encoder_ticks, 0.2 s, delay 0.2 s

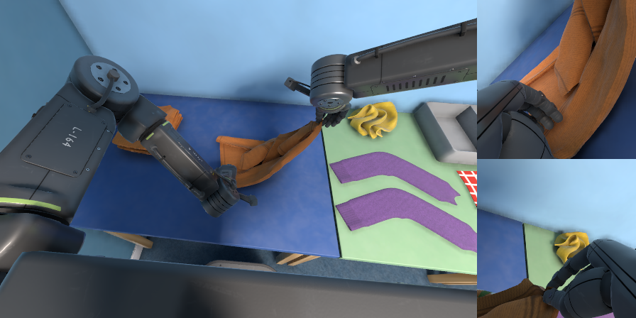R joints 123 32 -133 117 71 -75 124, 511 -183 986, 0 0 -100, 77 -64 0, 0, tips 15 41 102, 16 52 106, 2 41 104, -11 41 102, -23 42 92. L joints 89 13 -138 122 23 -80 138, 400 50 795, 11 0 -99, -99 -3 -11, 45, tips 13 -11 105, 18 -68 105, 3 -69 105, -10 -69 102, -23 -70 91. Torso joints 720. Base. Head 4 57. Camera 124 5 1377, 54 4 -84, 8 -100 0
3447,2412,533,3376,2851,1195,3456,0,15,41,102,16,52,106,2,41,104,-11,41,102,-23,42,92,3063,2195,478,3440,2304,1132,3619,45,13,-11,105,18,-68,105,3,-69,105,-10,-69,102,-23,-70,91,720,0,0,2048,2099,2700

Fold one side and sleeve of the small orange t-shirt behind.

3446,2412,533,3372,2852,1196,3454,0,18,71,82,17,29,95,4,33,100,-11,41,102,-23,42,92,3055,2194,475,3430,2298,1136,3619,45,12,-11,104,18,-68,105,3,-68,105,-10,-69,102,-23,-70,91,720,0,0,2048,2099,2700
